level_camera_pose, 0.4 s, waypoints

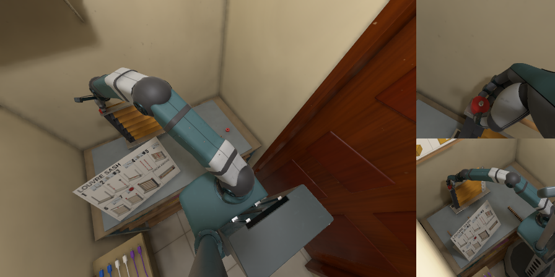R -556 551 506, -32 93 -19, -51 0 86, 23, tips 11 29 124, 21 67 126, 4 65 125. Base. Camera 1695, 0 86 51, 100 0 0
R361638376468593481449500586023t500500500i500500500m500500500 B500500500

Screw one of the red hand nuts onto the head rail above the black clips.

R361638377471594482446500584007t504507499i500496499m500498499
